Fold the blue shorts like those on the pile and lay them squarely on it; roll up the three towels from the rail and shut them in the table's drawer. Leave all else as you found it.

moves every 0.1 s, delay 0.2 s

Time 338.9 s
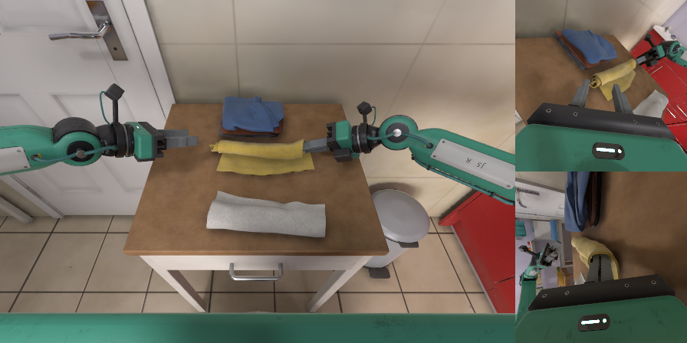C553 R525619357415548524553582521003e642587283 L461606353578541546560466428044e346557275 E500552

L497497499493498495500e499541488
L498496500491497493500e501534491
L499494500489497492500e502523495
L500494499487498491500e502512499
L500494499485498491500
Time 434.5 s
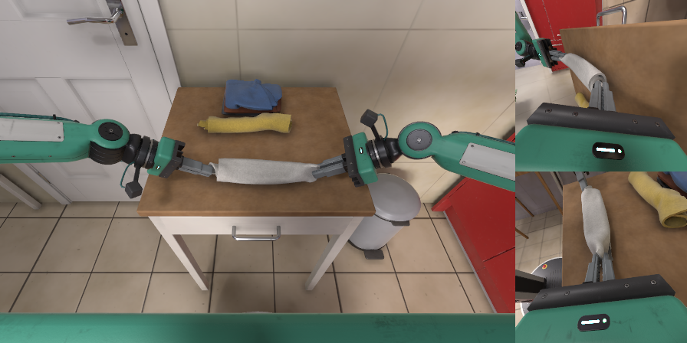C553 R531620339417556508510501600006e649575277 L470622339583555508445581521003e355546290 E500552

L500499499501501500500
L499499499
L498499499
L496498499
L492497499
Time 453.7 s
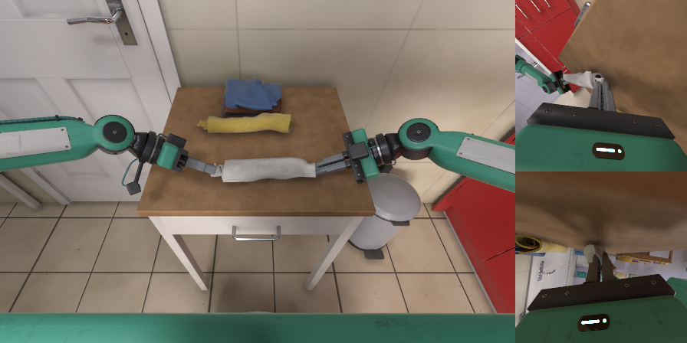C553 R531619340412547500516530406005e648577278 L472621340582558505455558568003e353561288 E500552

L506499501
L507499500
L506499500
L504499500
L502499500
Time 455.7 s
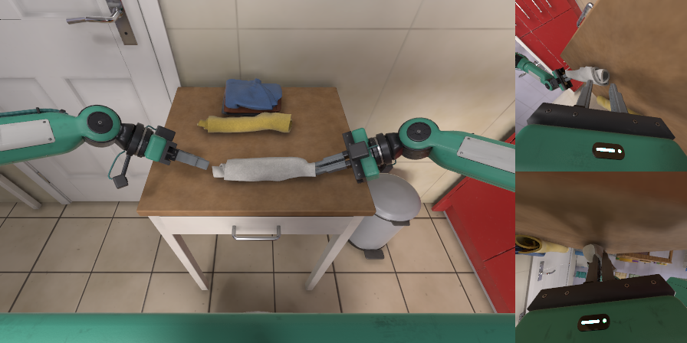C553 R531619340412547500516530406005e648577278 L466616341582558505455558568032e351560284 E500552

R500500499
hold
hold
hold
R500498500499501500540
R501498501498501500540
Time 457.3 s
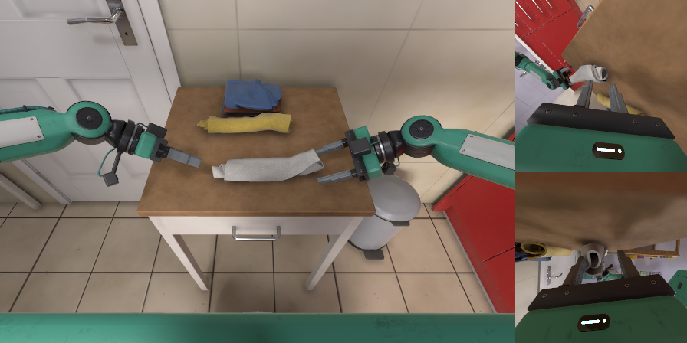C553 R533618341412547500511520403062e648576278 L463615341582558505455558568032e349559281 E500552

R515493499497502502500
R515492499497503503500
R516490499498503504500
R515491499498503504500
R510494499
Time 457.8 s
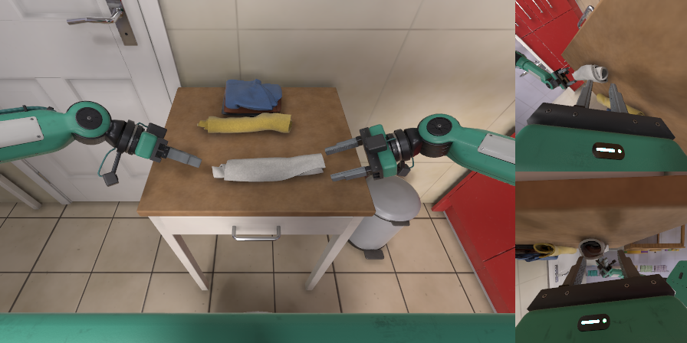C553 R540615341410543501505514401062e651574273 L463615341582558505455558568032e349559281 E500552

R503497499500501501500
hold
hold
R500497499500500500460 L499497499502501499490
R500494499 L498494499504502499500
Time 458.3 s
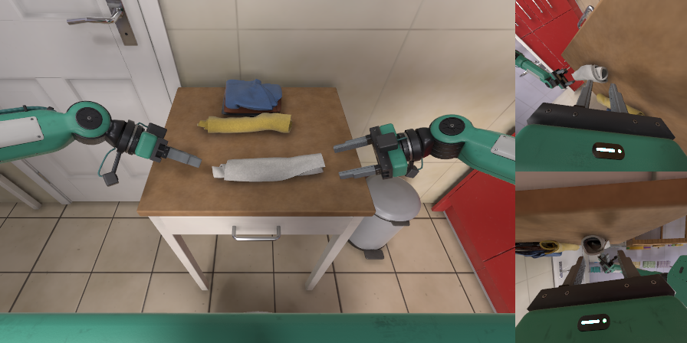C553 R543614341409540503502513401062e653574269 L463615341582558505455558568032e349559281 E500552

R499489499500501500500 L496490499506503498500
R498484500500502500500e501492501 L495485500509504497500
R498481501500503501500 L494482500511505497500
R497478502500504501500 L495479501512505496500
R497477502500505501500 L495477502513503496500
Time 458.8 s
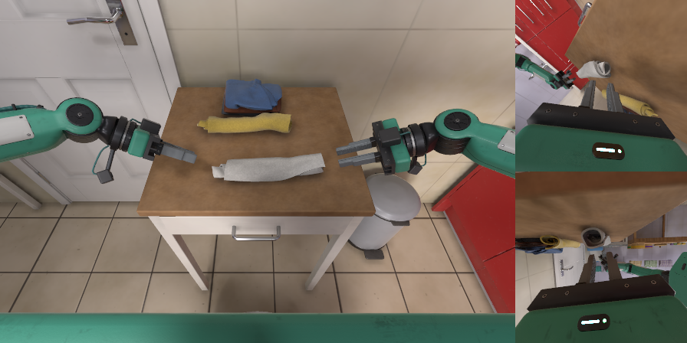C553 R543607342409540505500513401022e654571268 L461609341584554507462550578022e347560277 E500552

R497476503500506501500 L496477503514502496500
R496477503501506502500 L497477503514502496500
R496476504501506502500 L499476504513501496500
R495476505500508503500 L500475505514499496500
R494475507500510503500 L501475507515498496500
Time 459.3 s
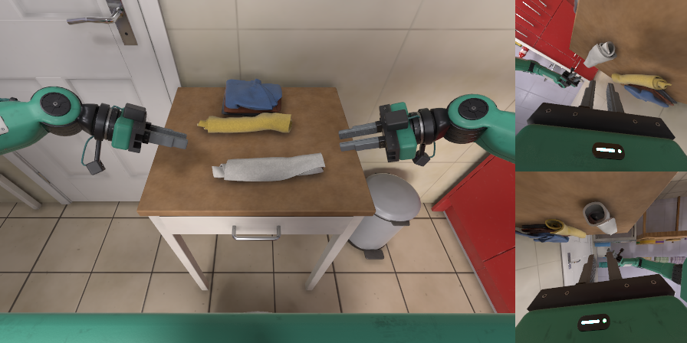C553 R541597343409538514490513401022e655568267 L460598343588546514468534588022e344560272 E500552

R493475509500512504500 L502474509516496496500
R492474512501513504500 L504473511516493497500e499494498
R492475512501513505500 L504473512516492498500e500492500
R492474513501513506500 L504473513515492497500
R493475513501512507500 L503475513513492496500
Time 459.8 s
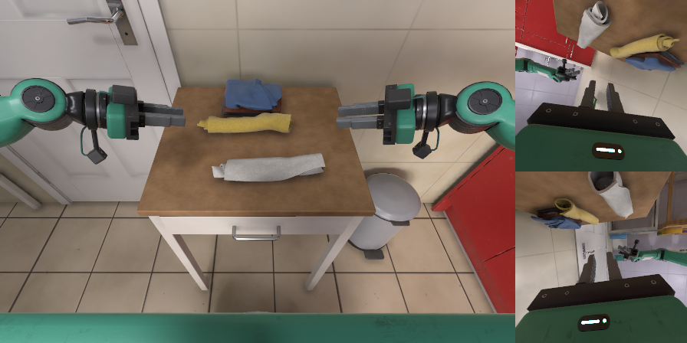C553 R538584349411532532470512405022e655564266 L461585348588535532462510592022e343560269 E500552

R494476513502510507500e498487508 L503476512512493495500
R495478512503507509500e497491508 L503478512511494494500
R495478512504506510500e496499508 L503480512509495493500
R497482512505505509500e497508507 L503482511508496492500e502503506
R497484509505503509500e497514507 L503485509507498492500e504519506
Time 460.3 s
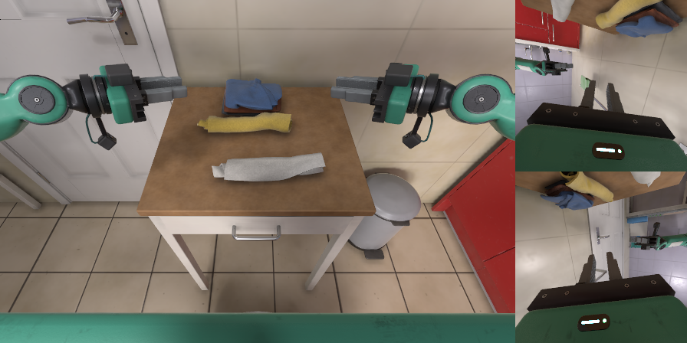C553 R535572356414519548453509412022e654558270 L462573356585519549451494587022e343557270 E500552

R498489506504502507500e497515505 L502489507505498494500e503524505
R499493504502501504500e498513504 L500494504503499496500e503519503
Re499508502 Le502508502
R500498499501500501500
hold
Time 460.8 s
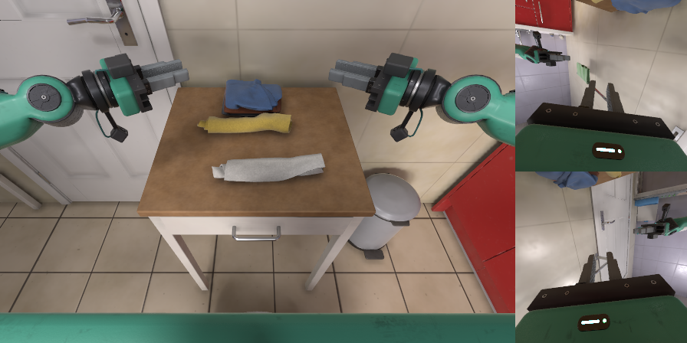C553 R534566360415506553448508415022e653564272 L463568360584505553447491584022e345565272 E500552

hold
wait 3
R499499498
hold
hold
hold
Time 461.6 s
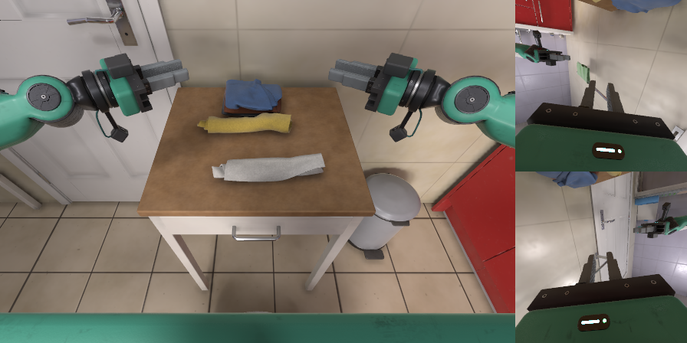C553 R533566360415505553448509415022e653565272 L463568360584505553447491584022e344565272 E500552

R500497499 L500497499
R499492499e499490502 L500492499e500493502
R499485499e499483502 L500485499e501486501
R500478499e499478502 L500478498e501480501
R500474498e499475501 L500473498e501476502
R500471499e500473502 L501471499e501473502
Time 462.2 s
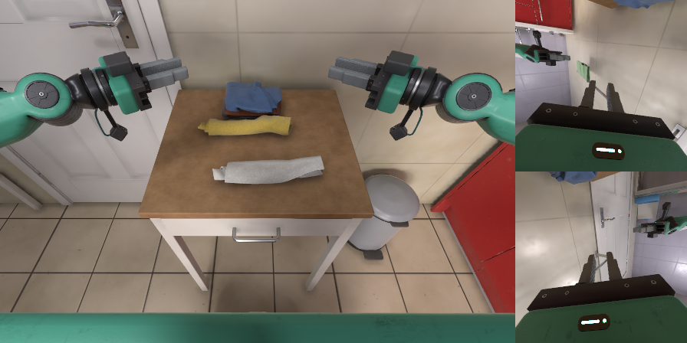C553 R533565360415505553448509415022e653564272 L463567360585505553447491584022e344564272 E500552

R500473499e499475502 L500473499e501474502
R500474499e499476502 L500475499e501476502
R499479499e499480502 L500478499e501480501
R499479499e499480502 L500478499e501480502
R500478499e499480501 L500478499e501480502
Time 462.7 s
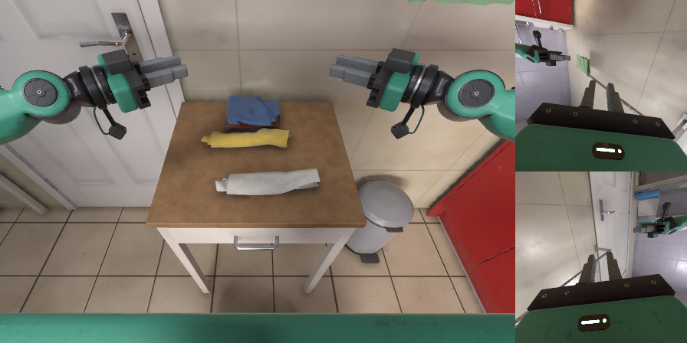C553 R533564360415505553448509415022e653563272 L463565360584505553447491584022e344564272 E500552

R500476498e499479501 L500476499e501479502
R500477498e499479501 L501477498e501479502
R500479499e499480502 L501479498e501480502
R500485499e499486502 L500485499e501486501
R500492499e499493501 L500491499e501493501
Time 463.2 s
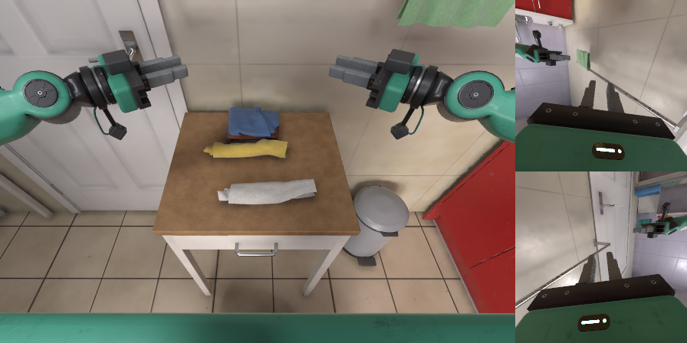C553 R533564360415505553448509415022e653562272 L463566360584505553447491584022e344563272 E500552

R499497499e499499502 L500497499e501499501
Le500500501
hold
hold
E499499
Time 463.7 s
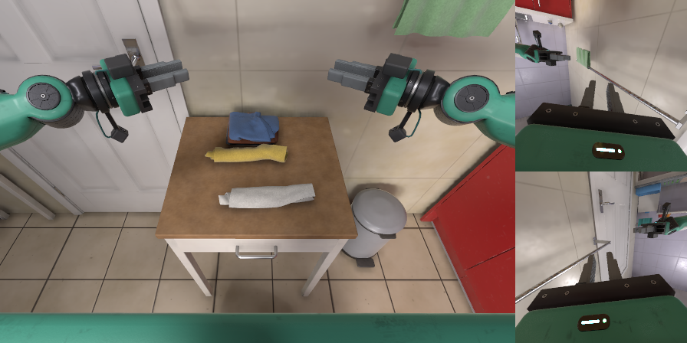C553 R533566360415505553448509415022e653564272 L463567360585505553447491585022e344564272 E500552

E486491
E458474
E425453
E399437
E389431
E401438
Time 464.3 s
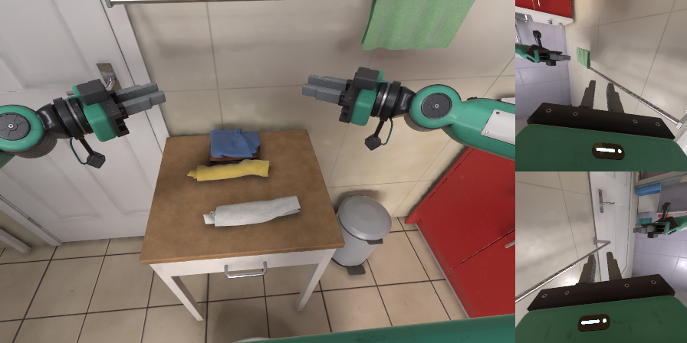C546 R508568363407505536464509407022e642566299 L439570349573505568432491573022e339567241 E489545

E431456
hold
hold
hold
hold
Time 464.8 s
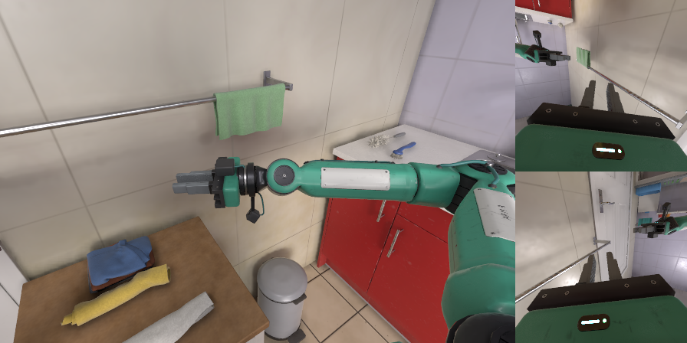C532 R454575354400505496504509400022e602573347 L396576314540505591409491541022e347573175 E466531

hold
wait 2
B500497500
B500490500
B500480500
B500470500
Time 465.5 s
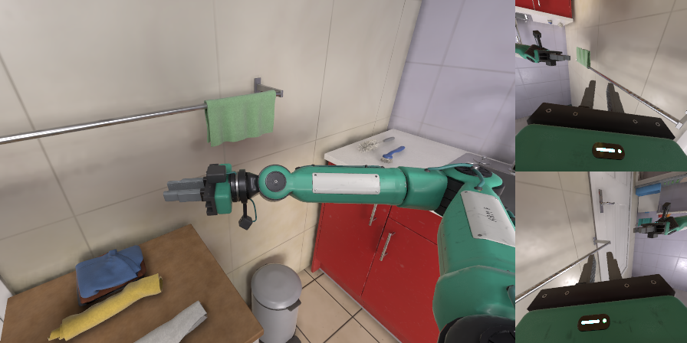C531 R452575353400505495506509401022e600573349 L395576312539505592408491539022e348573172 E465530

B500461500
B500453500
B500446500
B500441501
B500436501
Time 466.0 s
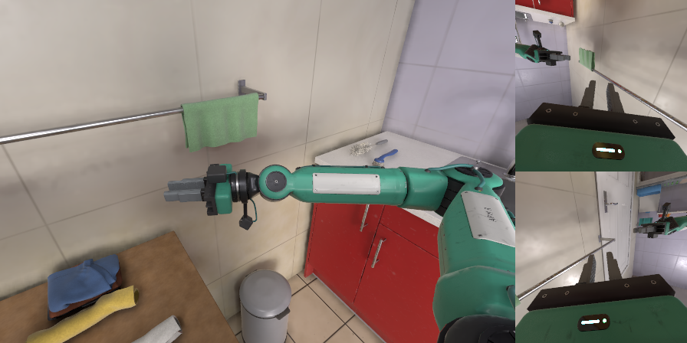C531 R452575353400505495506509401022e601573349 L395576313539505592408491539022e348573173 E465530

B500432500
B500429500
B500428500
B500429500
B500431500
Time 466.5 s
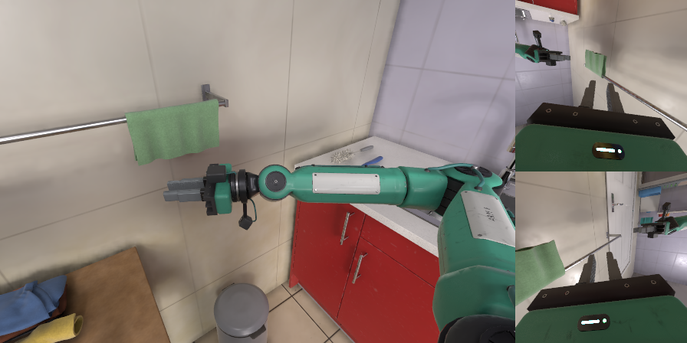C531 R452575353400505495506509401022e600573349 L394576312539505592408491539022e347573172 E465530

B500434500
R500499498 B500438500
B500444500
B500451500
B500458500
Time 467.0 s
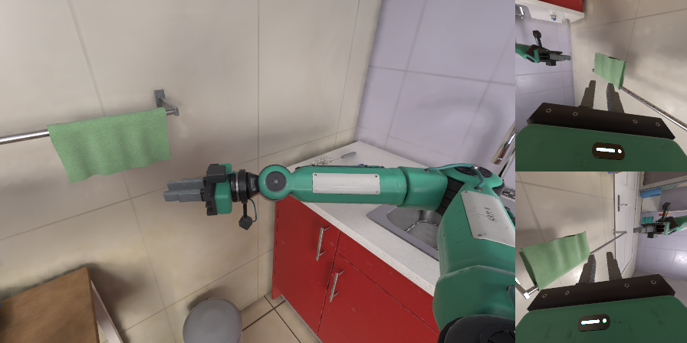C531 R452575353400505495506509401022e599573349 L394576312539505592408491539022e347573172 E465530

B500467500
B500477500
B500487500
hold
hold
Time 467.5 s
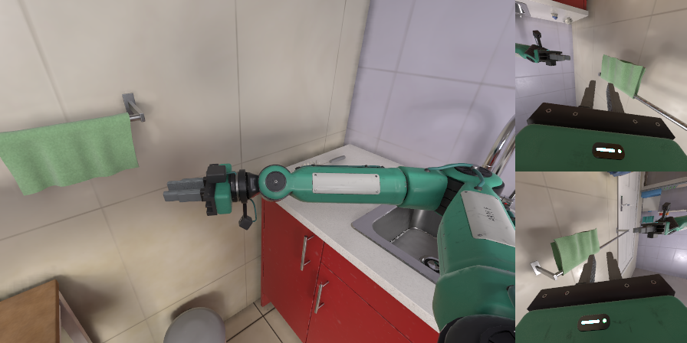C531 R451575352400505495506509401022e599573348 L394576312539505592408491539022e346573171 E465530

hold
hold
hold
hold
hold
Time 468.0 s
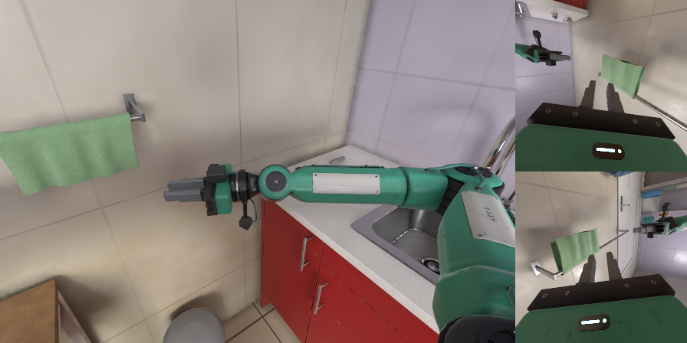C531 R452575353400505495506509401022e600573349 L394576312539505592408491539022e348573172 E465530

hold
E505500
E526499
E558497
E590495
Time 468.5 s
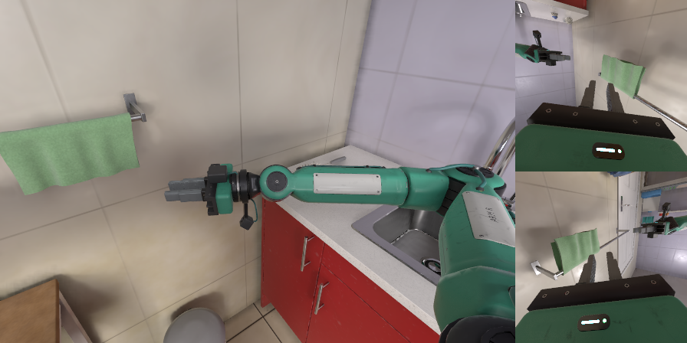C531 R455575354400505497503509400022e603573347 L397576315541505591409491541022e346573176 E467530

E609494
E607494
E586495
E553497
hold
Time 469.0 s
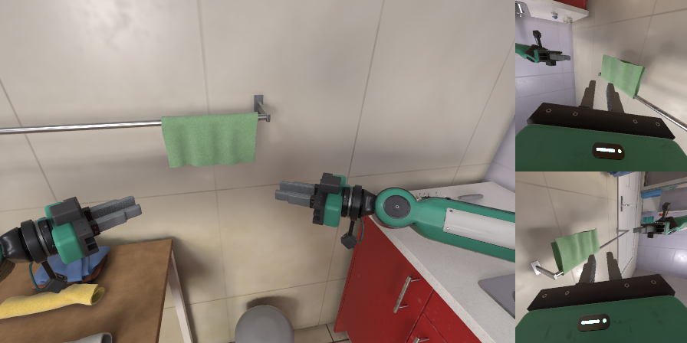C530 R516575360409505541459509409022e646573289 L446577351577505564437491577022e340574248 E492528

hold
hold
hold
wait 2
R500499502500500500496 L500499502500500500496
R501499506500499500500 L500499506500501500500
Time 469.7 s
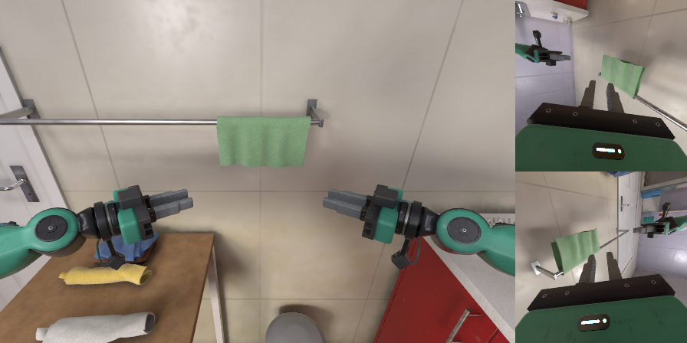C529 R533576357415505553448509415022e653574269 L463577356585505553447491585022e344574268 E500528

R501500514500498501500 L501499514500502499500
R501501520499497502500 L501500521500503498500
R502501526499497502500 L501500527499503498500
R503500529499496501500 L500499529499504498500
R503499530500496502500 L500498530499504499500
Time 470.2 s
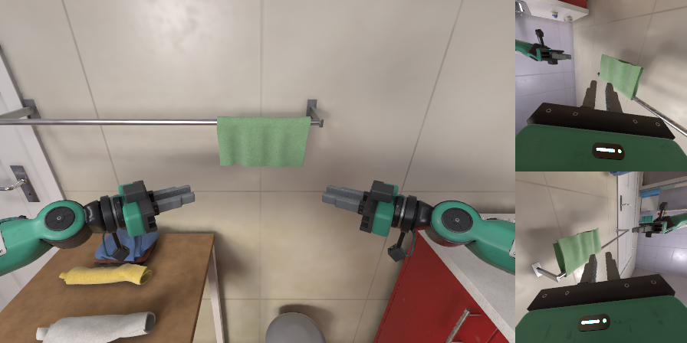C529 R534576364413504550450507413018e649583274 L463577364586504550450492586018e348582274 E500528

R502499530500497502500 L500500530499504499500
R502500531499497502500 L501499530500504498500
R503500531499496502500 L501499530500503498500e522519524
R503500531499496502500 L500499531499503498500e523517524
R503499530499496502500 L500499531499503498500
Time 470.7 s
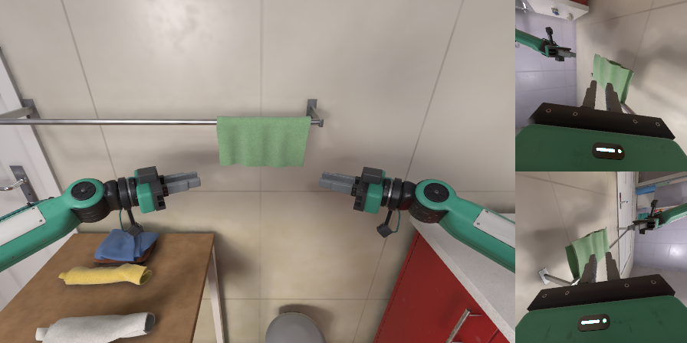C529 R535576380410502544456504410018e640593284 L463578380590502544457495590018e357591285 E500528

R502499527500497501500 L501499527499503498500
R502499523500498501500 L501499523500503499500
R502499515500498501500 L500498516500502499500
R501499509 L500499509
L500499503500500500500e507504505
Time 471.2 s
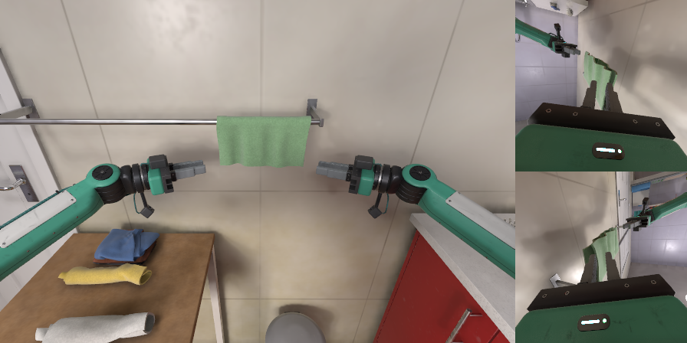C529 R536577394407500538462502407018e631597293 L464578394592500538462498592018e367596295 E500528

R500499500 L500498500e506504504
hold
hold
hold
hold
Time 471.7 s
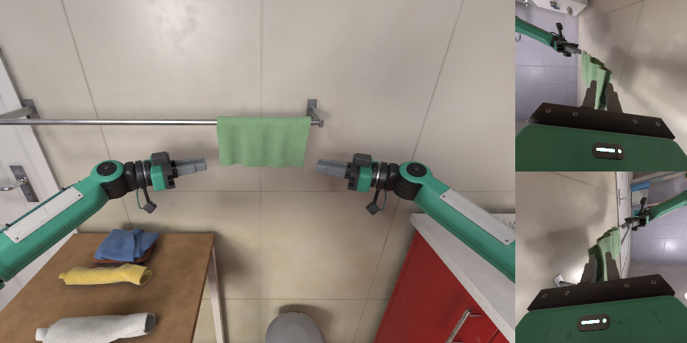C529 R536577396407500537463502407018e630597294 L464578396593500538462498593018e369597296 E500528

R499499499 L500499499501501500497
R498499500502498499500 L501500501501502501500
R497500502504497498500 L503501503502504501500
R495501504506496498500 L505501505504506501500
R493501505507496498500 L507501506504507501500
R492501505507495498500 L507500506504506502500
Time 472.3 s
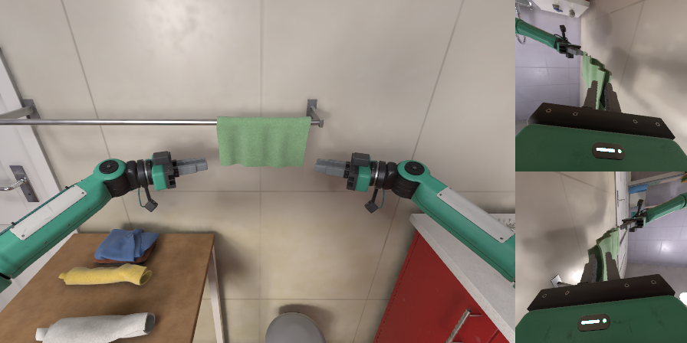C529 R535577398406500534466508406018e628598297 L465579398595500532468495594015e372598299 E500528

R492500504506496498500 L508500504503505501500
R492500503505497498500 L508500502503504500500
R491500502504497499500e489499510 L508500501501503500500
R491500501502497499500 L509499501
R490499501502498499500 L509499500500501500500
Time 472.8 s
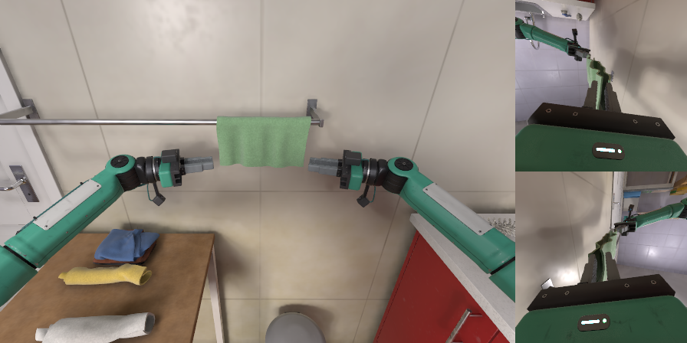C529 R531578400404500527474518405018e622599301 L469580400597500524476490597015e379599304 E500528

R490498500 L509500499
R491500500501499500500 L508500499
R492500500501499500500 L507499499
R494499499 L506499499
R497499499 L503499499
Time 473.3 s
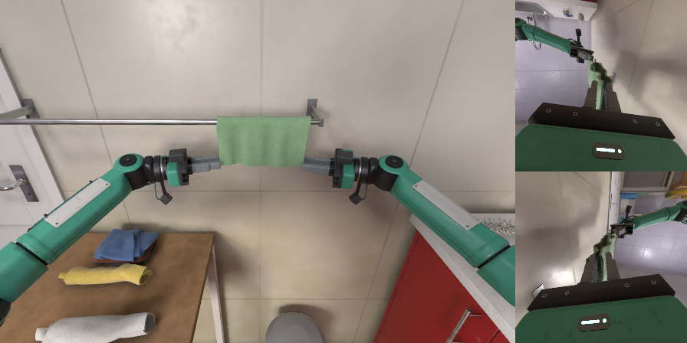C529 R527578401403500524476520405018e619598304 L473580401597500523477490597015e381599305 E500528

R499499498
hold
L500499499
R500499499
hold
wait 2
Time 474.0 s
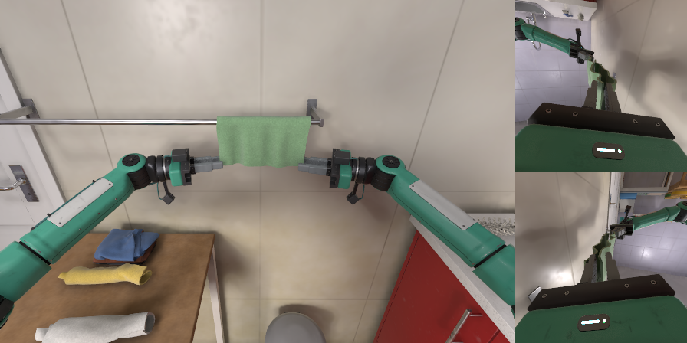C529 R525578401403500524476521405018e618599304 L474580401597500523477490597015e382599306 E500528

R501498499
hold
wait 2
R500499498500500500482 L500499498500500500485
hold
hold
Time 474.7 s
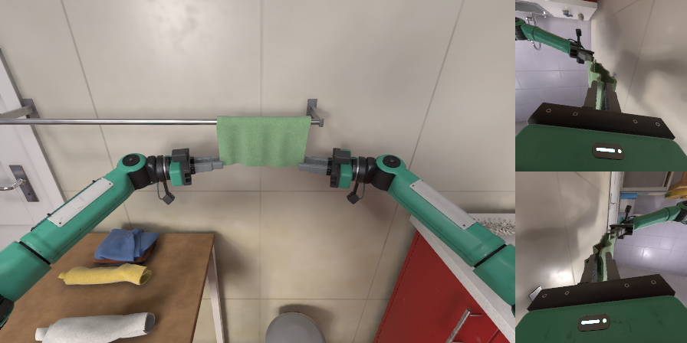C529 R525578401403500524476521405005e618599304 L474580401597500523477490597012e382599306 E500528

hold
L500499499
hold
hold
R499499499
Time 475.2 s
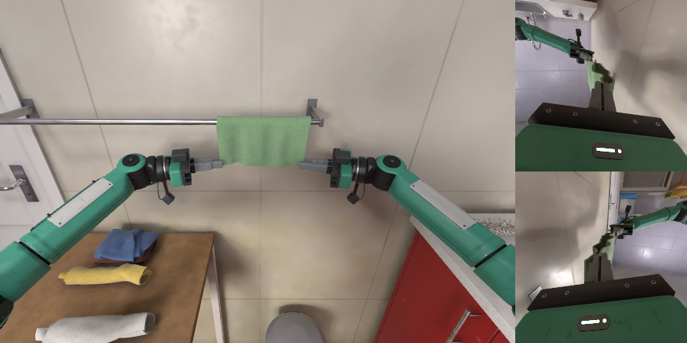C529 R526578401403500524476521405003e618599304 L474580401597500523477490597003e382599306 E500528

hold
R500499499
hold
hold
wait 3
R500499497 L499499497501500501500
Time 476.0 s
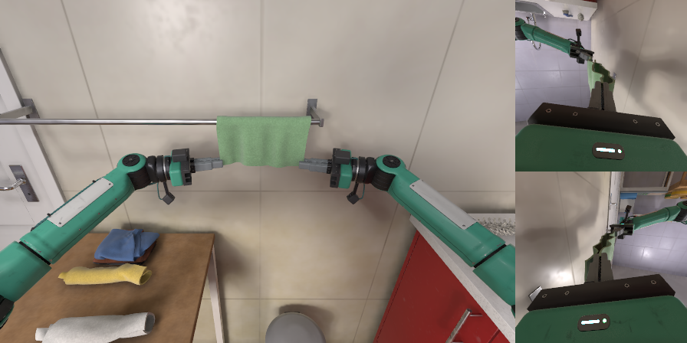C529 R525578401403500524476521405003e618599304 L474580401597500523477490597003e382599306 E500528

R501499495 L499499495
R502499491499501499500 L497499491502499502500
R503499487498502499500 L496500487504497502500
R503499482498502498500 L495499482505497503500
R503499480499502497500 L496499480505497504500e483496488
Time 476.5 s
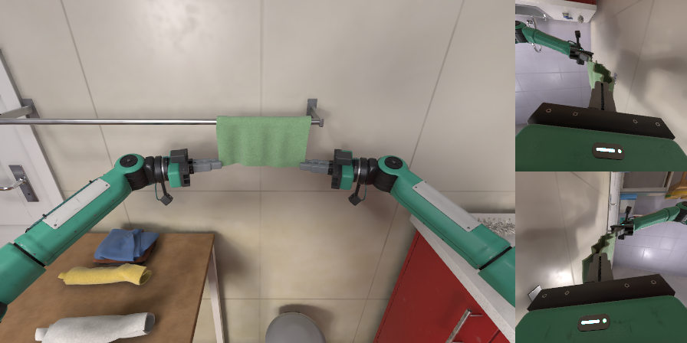C529 R526578399403501525475520405003e620599303 L473580399597501524476487596003e380599305 E500528

R502499479501502497500 L497499479505498505500
R502499478502502496500 L498500477506498505500
R501500476503502494500 L499500476506498506500
R501499475505502493500e517488487 L499500475506498507500
R500499475507501493500e516488487 L499499474506499507500
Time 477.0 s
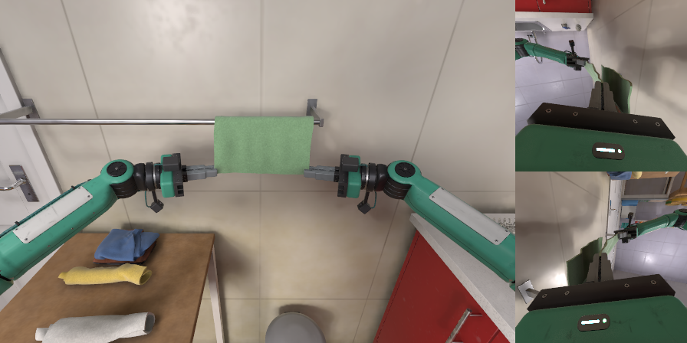C529 R528579389405507529473522406003e628597296 L472580389595506530473476593003e370597297 E500528

R500499474507501492500 L499500474506499507500
R500500474508501492500 L500500475506499507500
R500499475508500492500 L500500475506499508500
R501499475507500492500 L500500475507499508500
R501499475507500492500 L499500475507500508500
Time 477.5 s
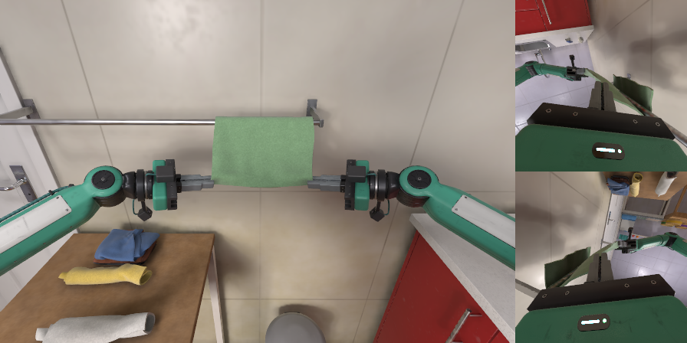C529 R528579376407516533474537411003e638590289 L472581376593515533474463589003e361592290 E500528

R500500475508500492500 L499500474507500507500
R499500475508500492500 L500499475508500507500
R500500475508500492500 L500500475509500508500
R501499476508500492500 L500501475508501508500
R500499477508499493500 L500500477508501507500e491487490
